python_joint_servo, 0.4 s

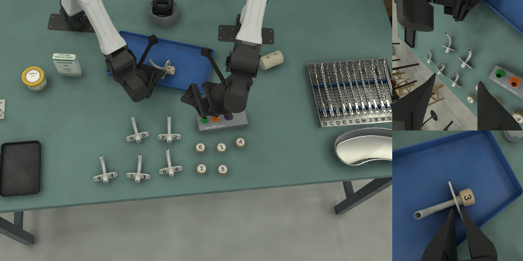R joints 38 23 113 37 55 63, 249 12 25, -27 52 -81, 45 81 37, 16. L joints 9 15 85 58 57 35, 417 125 174, 21 -59 -78, -25 74 -63, 75. Camera 997 112 1341, -38 2 -92, -5 100 4
right.servo_j([0.662, 0.394, 1.966, 0.654, 0.958, 1.103])
right.gripper.move(0.016)
left.servo_j([0.164, 0.262, 1.487, 1.018, 0.992, 0.611])
left.gripper.move(0.075)

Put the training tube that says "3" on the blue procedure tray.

right.servo_j([0.655, 0.377, 1.966, 0.706, 0.959, 1.094])
